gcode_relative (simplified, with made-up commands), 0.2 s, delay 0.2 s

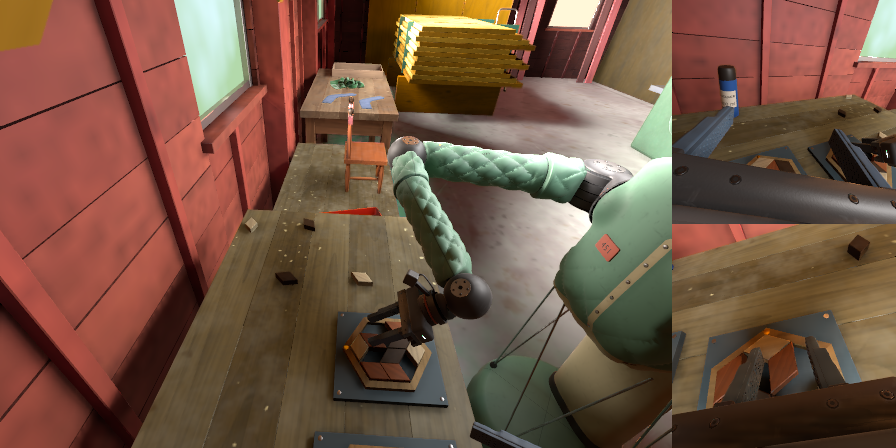R 746 121 59, 81 -7 -59, -8 -100 0, 49. L 698 445 238, 85 -51 -11, -52 -84 -12, 110. Base. Camera 857 552 657, -4 -81 -59, -100 3 3

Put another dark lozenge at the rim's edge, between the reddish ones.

T1 G91 G1 X15.8 Y-43.4 Z1.9 A-0.2 B0.0 C-1.5 S52.5
T2 G91 G1 X0.3 Y-0.5 Z0.0
